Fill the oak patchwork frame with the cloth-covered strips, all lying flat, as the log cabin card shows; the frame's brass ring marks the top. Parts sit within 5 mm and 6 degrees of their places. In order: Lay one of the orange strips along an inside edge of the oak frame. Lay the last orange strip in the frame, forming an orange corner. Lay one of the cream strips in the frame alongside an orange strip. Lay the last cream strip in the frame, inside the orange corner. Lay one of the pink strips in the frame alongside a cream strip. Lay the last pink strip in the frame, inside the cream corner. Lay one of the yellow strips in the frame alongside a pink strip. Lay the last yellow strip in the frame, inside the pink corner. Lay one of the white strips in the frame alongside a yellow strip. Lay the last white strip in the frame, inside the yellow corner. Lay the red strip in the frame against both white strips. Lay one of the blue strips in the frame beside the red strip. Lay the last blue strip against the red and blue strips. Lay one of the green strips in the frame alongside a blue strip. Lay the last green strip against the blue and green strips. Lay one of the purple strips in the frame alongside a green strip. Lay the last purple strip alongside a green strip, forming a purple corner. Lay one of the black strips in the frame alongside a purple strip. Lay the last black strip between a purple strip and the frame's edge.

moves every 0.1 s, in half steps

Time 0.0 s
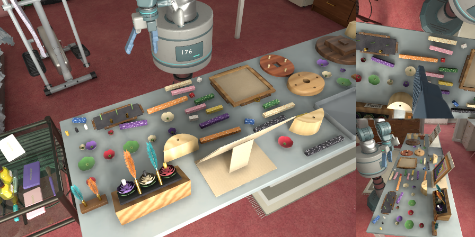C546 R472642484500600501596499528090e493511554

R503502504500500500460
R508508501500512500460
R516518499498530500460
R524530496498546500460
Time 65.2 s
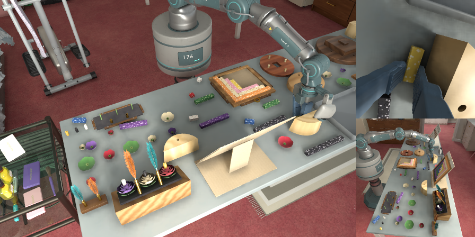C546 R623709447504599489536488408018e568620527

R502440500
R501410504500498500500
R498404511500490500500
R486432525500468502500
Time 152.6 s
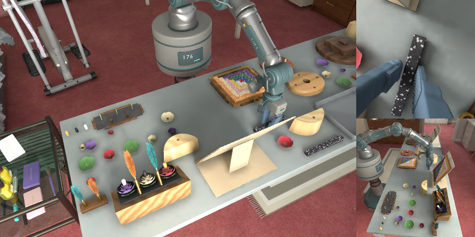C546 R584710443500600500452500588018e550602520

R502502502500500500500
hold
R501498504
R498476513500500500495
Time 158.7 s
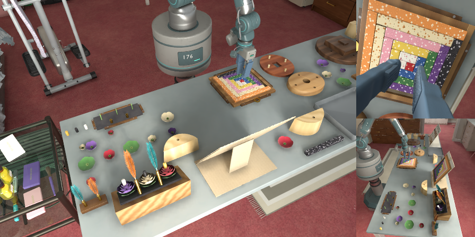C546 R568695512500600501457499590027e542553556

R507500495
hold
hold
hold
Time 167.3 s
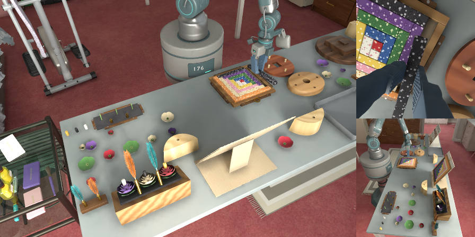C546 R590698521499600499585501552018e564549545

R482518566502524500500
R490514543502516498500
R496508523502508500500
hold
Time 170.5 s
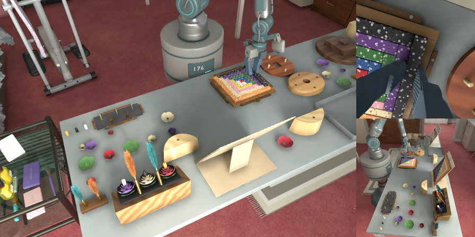C546 R588706527500600501591500542018e569552544

R502502502500500500507
hold
hold
hold
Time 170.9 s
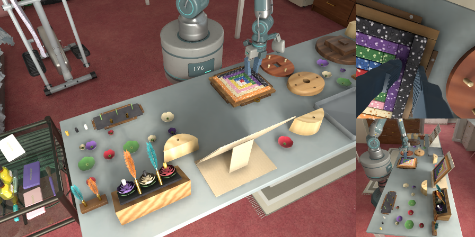C546 R588706527500600501591499542025e569552544

R506504501
R508504501
R508502501
R506496501
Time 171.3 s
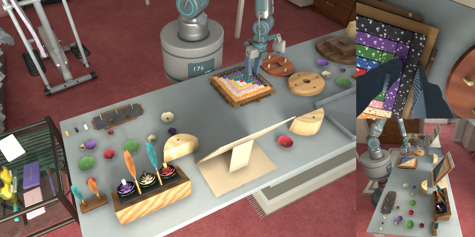C546 R588706527500600501591499542025e570553544

R503482504
R503464504500500502540
R501446506498500500540
R501434508498500500540
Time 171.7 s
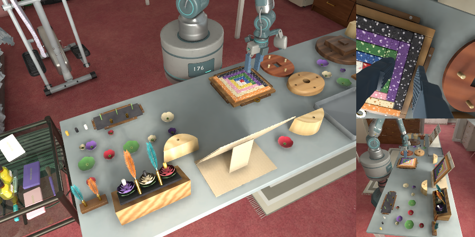C546 R588699527500600500591500542049e564548548

R498420513500500500540
R497414517500500500525
R492416524
R493428526500500502500
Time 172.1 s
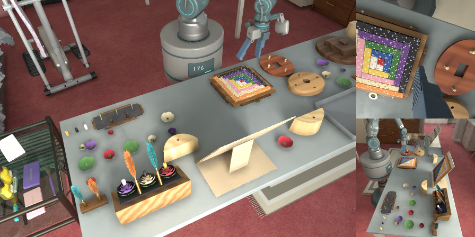C546 R587683530501600499591499542090e549538559

R494448521
R497468515
R499486508
hold
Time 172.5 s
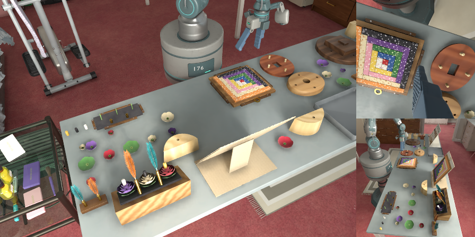C546 R586673533500600499591500542090e541535564

hold
hold
hold
hold
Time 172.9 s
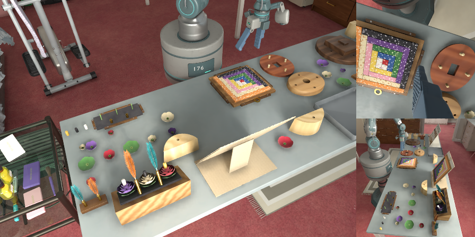C546 R586673533500600500591500542090e541535564

hold
hold
hold
hold
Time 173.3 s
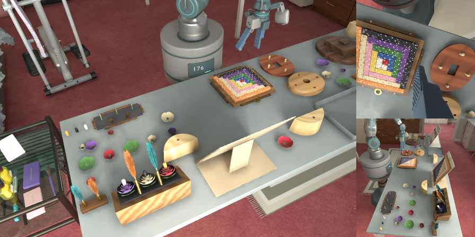C546 R586673533500600500591500542090e541535564

done
